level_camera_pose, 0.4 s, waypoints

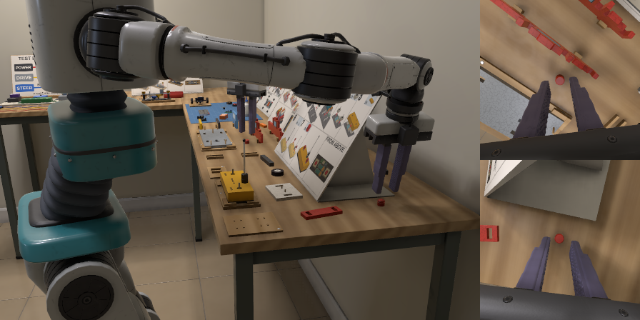R 316 350 902, -5 98 20, 97 0 23, 30. L 18 351 1459, 0 100 0, 82 0 -58, 30. Base. Camera 401, -1 30 95, 100 2 0
R579588476495598520597500523030 L504588615500600500582500442030 B500500500

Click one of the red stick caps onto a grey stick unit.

L504596615500600500582500442030
